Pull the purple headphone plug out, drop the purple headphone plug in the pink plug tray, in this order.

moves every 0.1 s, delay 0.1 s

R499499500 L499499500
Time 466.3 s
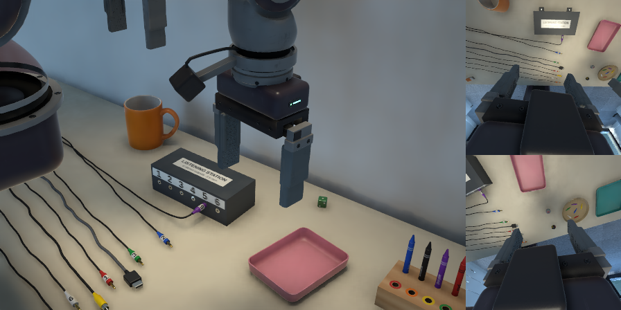C531 R509585380501600500567500425094e484464369 L463564442499600500566501425094e420453432

R497501504 L497499502
R494503510500500500492 L494499505
R490506520500499500500 L492500507
R486510530500498500486 L490500509
R483513537500497500500 L489499511
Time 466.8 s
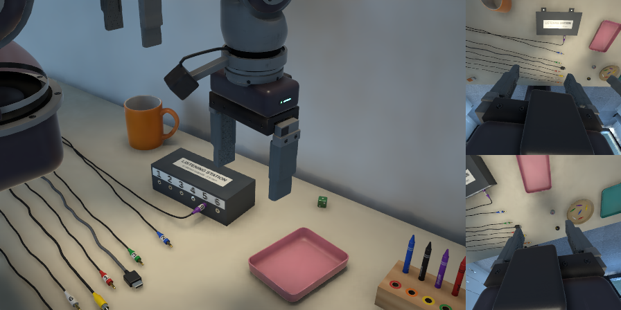C531 R505588389501600500568499426072e483466376 L461564445499600500566500425094e419453434

R481515542500497500485 L489499512
R479516545501497500500 L489499512
R479517545501496500485 L487499513
R480519544501496500500 L487499513
R480522544501496500488 L487499512
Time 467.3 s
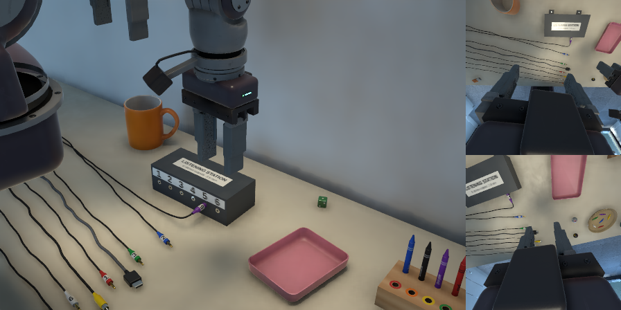C531 R494598413501600499572498431042e479476395 L455564452500600500566500425094e415451436

R481526542502496501500 L488500512
R483529539502496501500 L488500512
R486532532501496500500 L489499511
R489534523 L490499510
R493529513502499500500 L491499508
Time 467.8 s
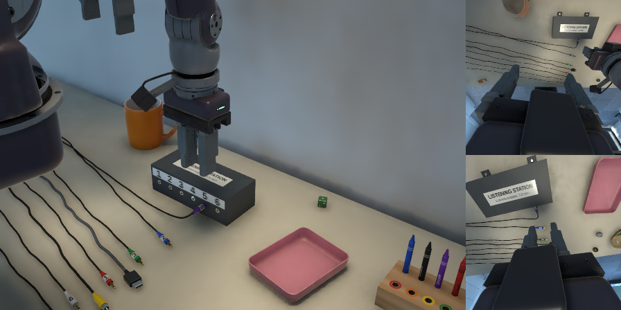C531 R486615432501600499576499435030e475493411 L449564459500600500566500425094e412451439

R497520506502499501500 L492499507
R499511501 L495499504
hold
hold
hold
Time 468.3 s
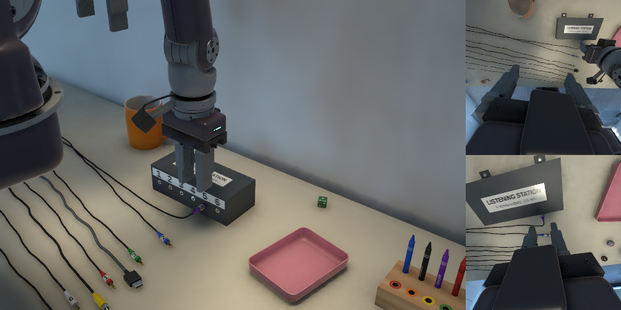C531 R485621434500600500577500436030e476498413 L447564461499600500566500425094e411451440

hold
L499499499
hold
R499499499 L499499498
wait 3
R500504500
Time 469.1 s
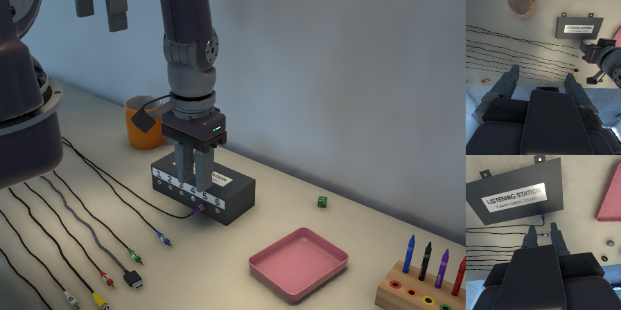C531 R485621434500600500577500436030e476498413 L447564461499600500566500425094e411451440

R500511501500499499500
R500519502
R499524502500499500500
R499524501
R499520500
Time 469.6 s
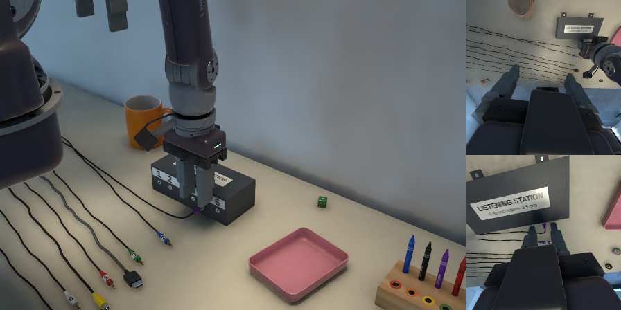C531 R485632435500600500578500437030e477508416 L447564461499600500566500425094e411451440

R499514499 L499499499
R500508499
hold
hold
hold
R499500499500500500470
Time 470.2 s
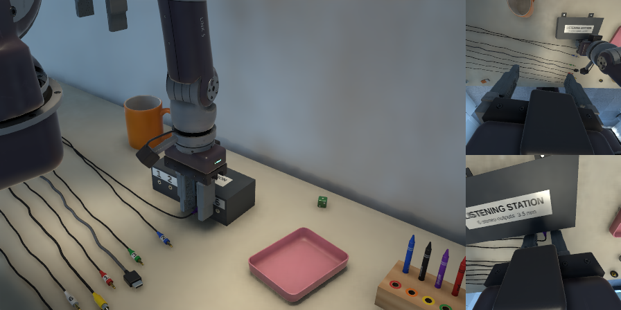C531 R485637435500600500578500437030e477512417 L447564461499600500566500425094e411451440

hold
hold
hold
hold
hold
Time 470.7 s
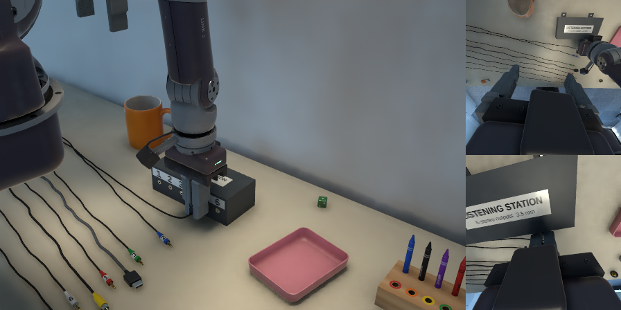C531 R485637435500600500578500437008e477513417 L447564461499600500566500425094e411451440

R497499498
R495498496
R493498493
R490498490
R488498488
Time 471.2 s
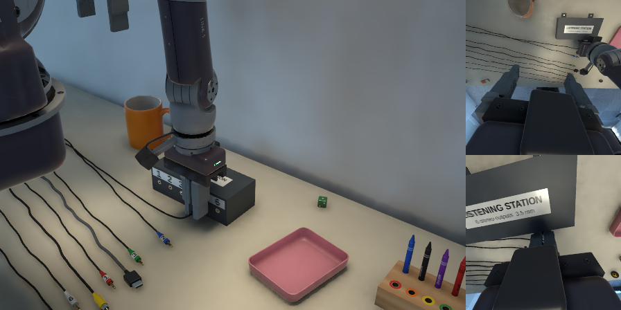C531 R485637434500600501578500437008e476512416 L447564461499600500566500425094e411450440

R489498488
R494499493
R497500495
R498500497
R499500498
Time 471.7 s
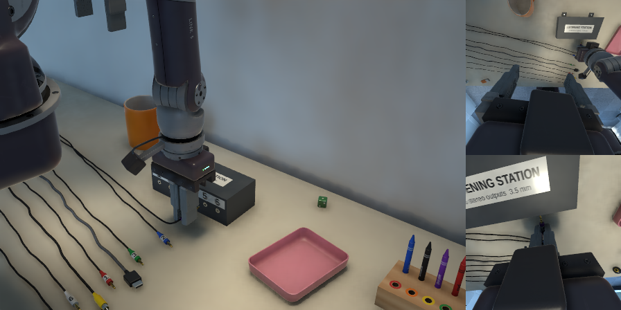C531 R481637430500600500578500437008e475511416 L447564461499600500566500425094e411451440

hold
hold
hold
hold
R500493499
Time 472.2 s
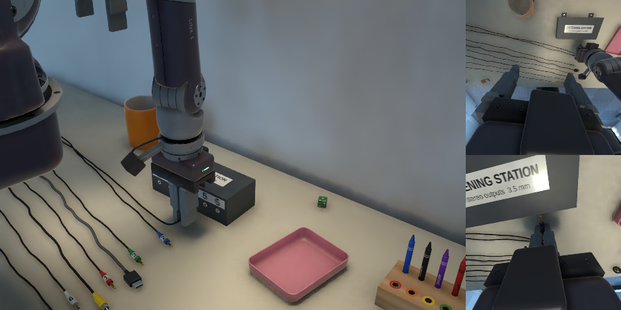C531 R480637430500600500578500437008e475511416 L446564461499600500566500425094e411451440

R501484499
R504474497
R509468493
R521473486
R533482479
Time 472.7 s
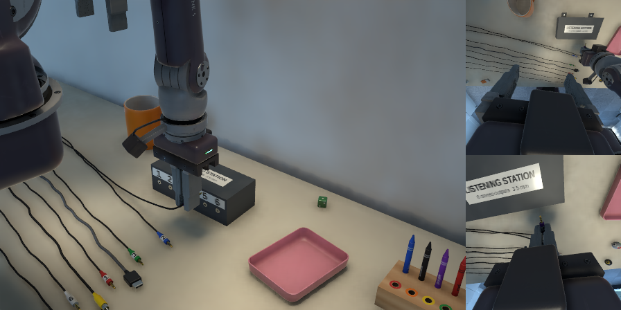C531 R484625428500600501578500437008e478499411 L446564461499600500566500425094e411451440

R540491476
R543497475
R543499474
R543500474
R543501474500500499500
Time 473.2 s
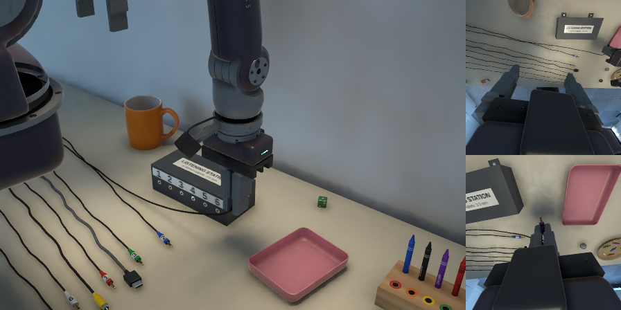C531 R507622415499600500578501437008e495498399 L447564461499600500566500425094e411451440

R541505474
R533513480
R523521486
R512520492
R505514497
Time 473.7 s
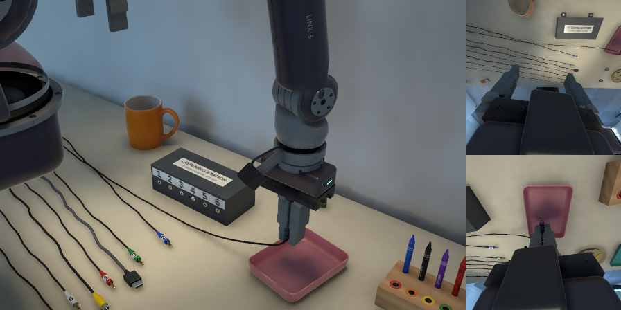C531 R524629404499600500578501437008e506506391 L447564461499600500566500425094e411451440

R500507499
hold
hold
hold
R500504501
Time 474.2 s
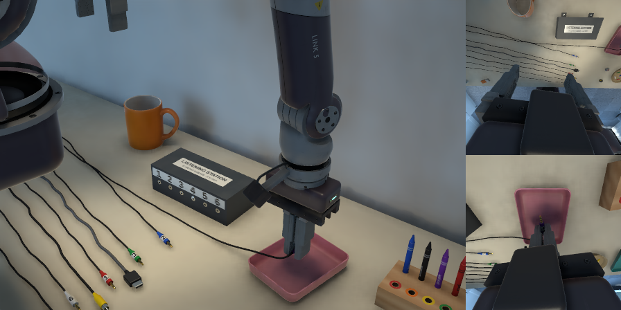C531 R525632404500600500578500437008e506508391 L447564461499600500566500425094e411451440

R500508501
R499511501
R499513500
R499510500
R499506499500500500518
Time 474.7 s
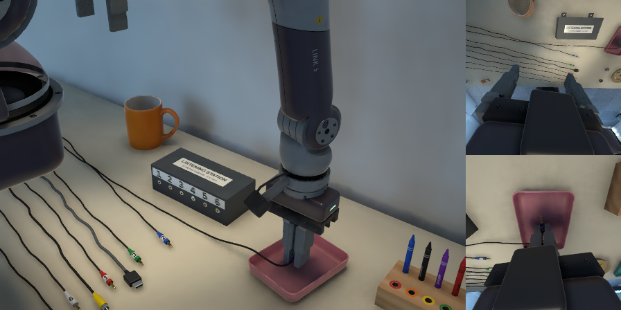C531 R525637404500600500578500437008e507514392 L447564461499600500566500425094e411451440

hold
R499500500
hold
R499498500
R499492499
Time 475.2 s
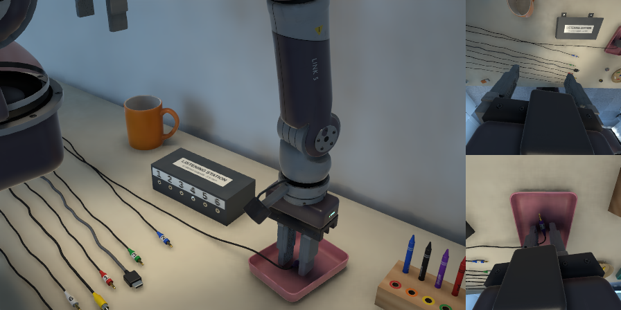C531 R525639404500600500578500437026e507515392 L447564461499600500566500425094e411451440

R499484499
R499472500
R499462500500500500523
R499459500
R499461499500500500526
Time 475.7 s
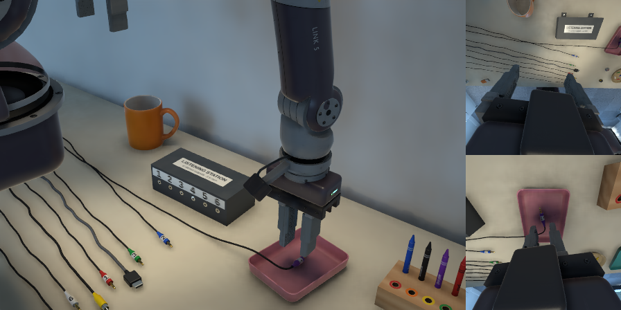C531 R525625404501600500578500437048e504500390 L447564461499600500566500425094e411451440

R500471500
R500482500
R499491500
hold
hold
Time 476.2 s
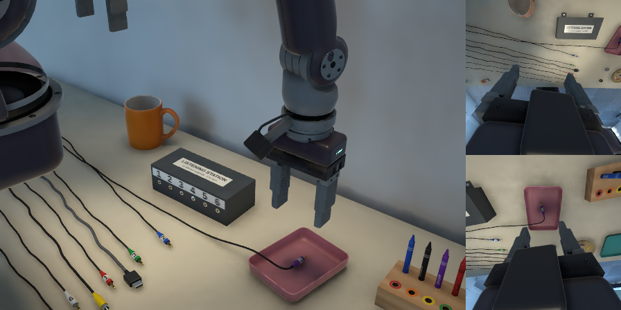C531 R525614404501600500578500437060e502492388 L447564461499600500566500425094e411451440

hold
hold
hold
hold
hold
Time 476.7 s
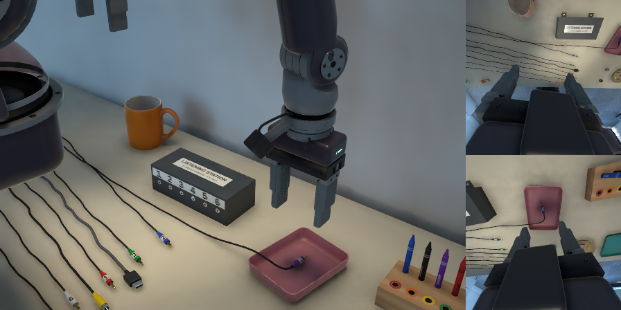C531 R525614404500600500578500437060e502492388 L447564461499600500566500425094e411451440

hold
hold
hold
hold
hold
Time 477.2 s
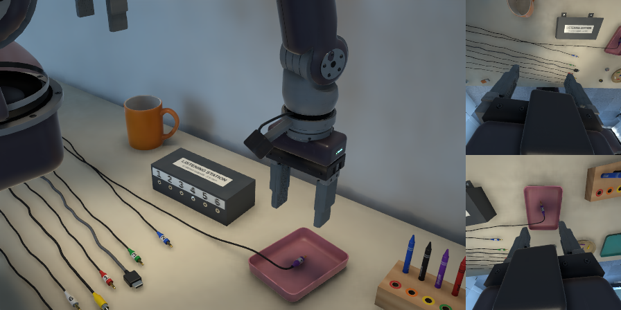C531 R525614404500600500578500437060e502492388 L447564461499600500566500425094e411451440

done
